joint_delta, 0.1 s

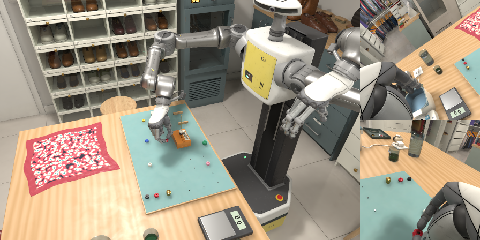R joints 85 34 -78 81 -99 44 -133, 641 121 84, -16 30 -94, 88 48 1, 3, tips 17 36 122, 19 63 124, 7 47 73, -11 44 64. L joints -24 97 74 112 104 -99 26, 398 546 416, 0 0 -100, -100 0 0, 104, tips 9 10 133, 25 -112 135, 6 -113 135, -11 -113 131. Torso joints 686. Base. Camera 933 949 888, -31 -72 -62, -92 40 -1

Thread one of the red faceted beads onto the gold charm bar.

R525567504589478531596497t501505499i501496498m500500500r500500500 L500500499500499501499500 B500500500
